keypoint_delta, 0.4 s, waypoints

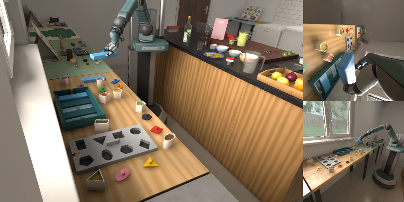R -252 393 1263, -65 67 -36, 48 0 -88, 30, tips 16 16 124, 16 78 125, 6 45 62. Base. Camera 643, 3 48 88, 100 -5 0

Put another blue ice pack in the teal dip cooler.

R501500499506500487492500514t501520496i502479496m500500500 B594507593
